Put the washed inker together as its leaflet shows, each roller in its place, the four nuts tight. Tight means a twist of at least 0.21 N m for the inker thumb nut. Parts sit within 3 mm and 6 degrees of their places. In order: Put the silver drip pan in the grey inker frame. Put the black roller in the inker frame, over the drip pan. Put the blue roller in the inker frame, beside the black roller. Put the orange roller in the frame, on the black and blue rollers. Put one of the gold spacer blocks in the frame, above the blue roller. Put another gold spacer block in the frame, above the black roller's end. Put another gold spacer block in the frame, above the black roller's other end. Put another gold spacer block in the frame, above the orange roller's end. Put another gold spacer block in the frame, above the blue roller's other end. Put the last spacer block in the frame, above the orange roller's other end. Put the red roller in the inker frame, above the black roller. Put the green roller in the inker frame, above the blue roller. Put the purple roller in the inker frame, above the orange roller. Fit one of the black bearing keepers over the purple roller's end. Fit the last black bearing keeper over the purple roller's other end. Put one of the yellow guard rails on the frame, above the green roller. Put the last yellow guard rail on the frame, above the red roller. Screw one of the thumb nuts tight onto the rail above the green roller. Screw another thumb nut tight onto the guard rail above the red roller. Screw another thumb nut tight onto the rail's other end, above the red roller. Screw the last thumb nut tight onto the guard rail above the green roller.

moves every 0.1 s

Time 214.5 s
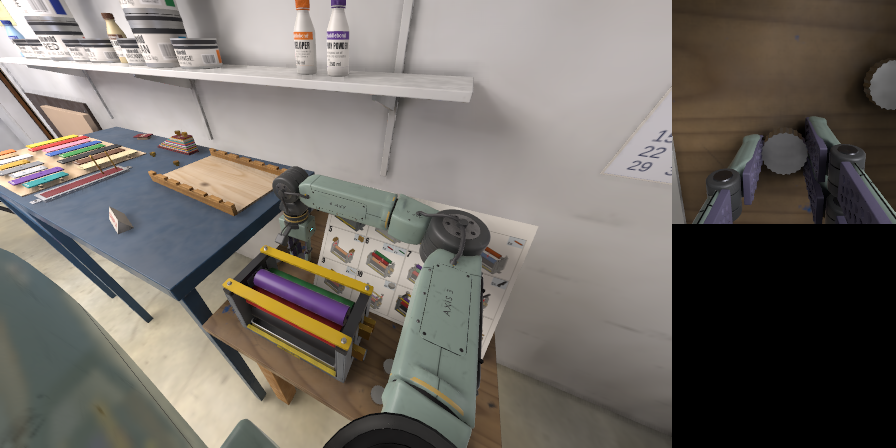C539 R474626368500600500410500543028e553569323 E532539

R500496500
R499487500
R499476499500498500500
R498463496500494500500
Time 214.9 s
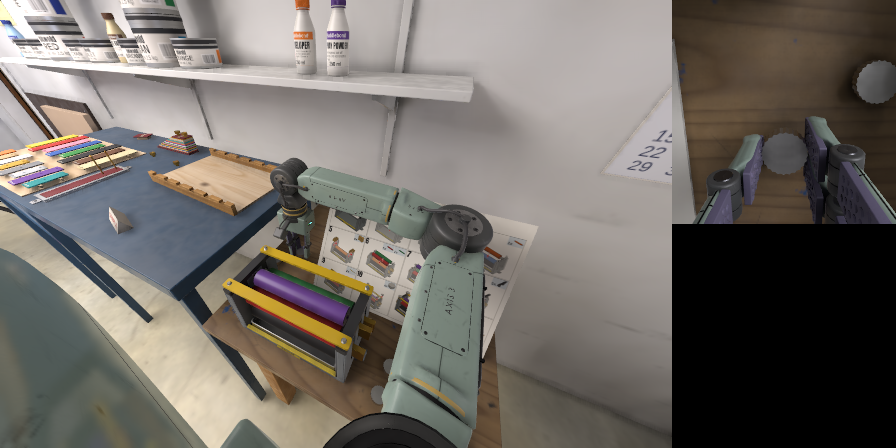C539 R474621368500600500409500542028e552567323 E532539

R496455492499489500500
R494452489499484500500
R492451486500479500500
R491454484500476500500e493470495
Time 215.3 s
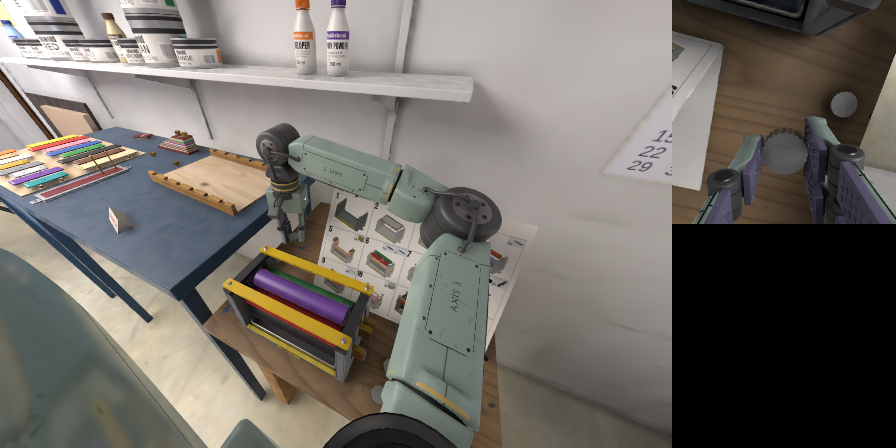C539 R471598362500600501401500516028e550557322 E532539

R490456483500474500500e492469494
R489455483499473500500e490475496
R489460482499472500500
R489472481500471499500
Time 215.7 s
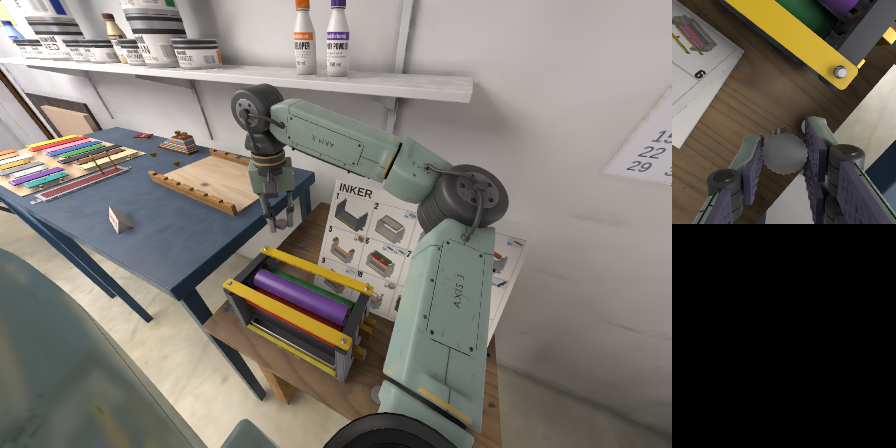C539 R467583356500600500402500481028e547547320 E532539

R488482479500468500500
R487491476500464500500
R487498476500464500500
R488503480500469499500
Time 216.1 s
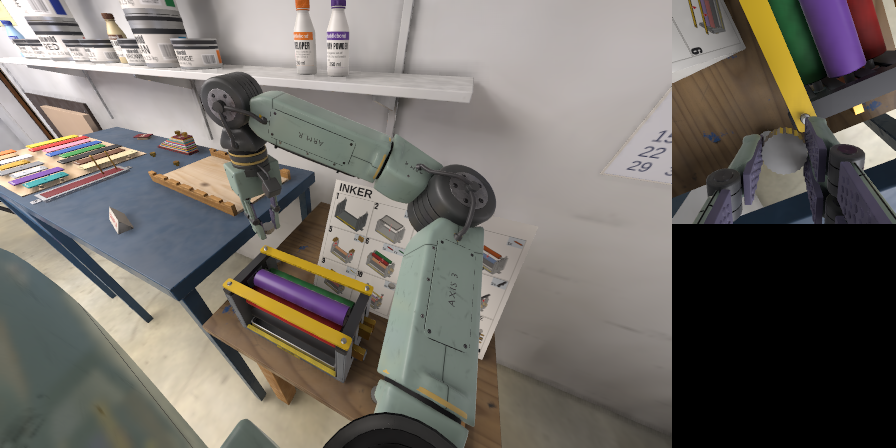C539 R461578345500600501428501431028e543548322 E532539

R491507486499478500500
R495512492499487500500e502499499
R498513496499494500500e505493495
R500508498500498500500e504494496
